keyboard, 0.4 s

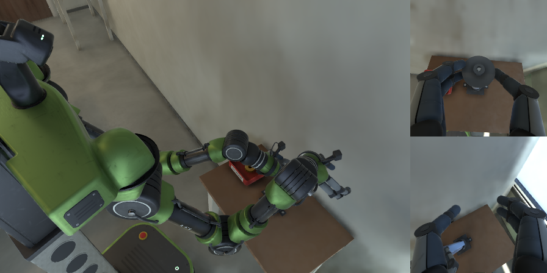R 355 703 445, 77 63 8, 11 0 -99, 66, tips 0 -42 146, 12 41 147, -12 41 147. L 246 812 569, 63 68 39, 52 1 -86, 47, tips 0 33 145, 12 -31 146, -12 -32 146. Camera 1797, -3 75 66, 100 4 0

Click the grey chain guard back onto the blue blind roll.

L> d1 f7 w1 x15 thumb 0 -1 -1 middle 0 -1 1
